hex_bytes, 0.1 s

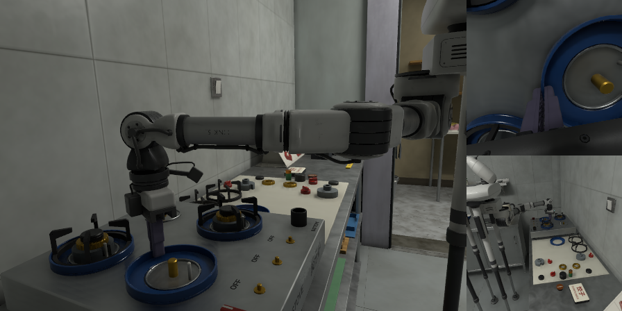R -157 263 520, 0 100 0, 56 0 -83, 4. Base. Camera 372, -1 18 98, 100 5 0

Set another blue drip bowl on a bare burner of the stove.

800800800800800800D00800800800
